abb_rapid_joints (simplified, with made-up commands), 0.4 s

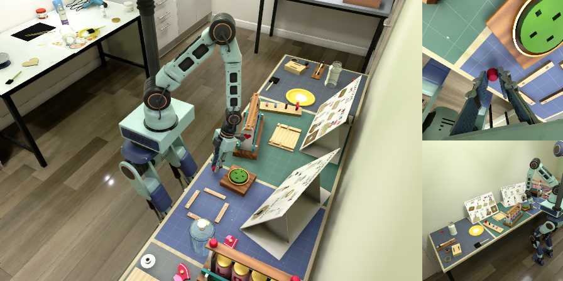R joints -36 40 -14 137 -4 18 149, 276 49 54, -14 -25 -96, 86 -51 1, 23. Torso joints 384. Base. Camera 702 -795 1141, -34 63 -70, 88 48 1
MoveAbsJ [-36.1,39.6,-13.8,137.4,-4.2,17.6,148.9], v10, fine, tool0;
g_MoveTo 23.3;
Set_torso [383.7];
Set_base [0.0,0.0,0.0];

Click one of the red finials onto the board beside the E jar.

MoveAbsJ [-42.9,28.1,-13.0,131.5,-6.3,35.2,151.2], v300, fine, tool0;
g_MoveTo 0.0;
Set_base [0.0,-0.2,0.0];
